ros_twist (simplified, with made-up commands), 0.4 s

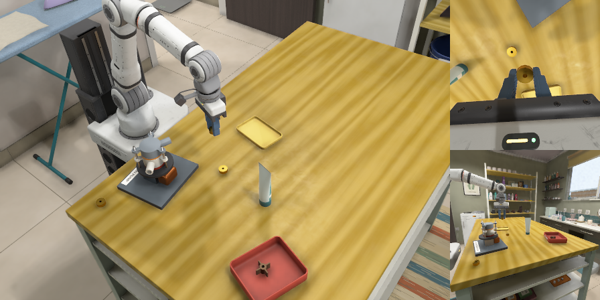R 536 -47 160, 1 0 -100, -93 36 -1, 26. Camera 1236 -738 1025, -49 52 -70, 77 63 -7

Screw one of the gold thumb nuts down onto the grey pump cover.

twist: {linear: {x: -0.098, y: -0.190, z: 0.100}, angular: {x: -0.02, y: -0.01, z: 1.52}}
gripper: {position: 0.000}
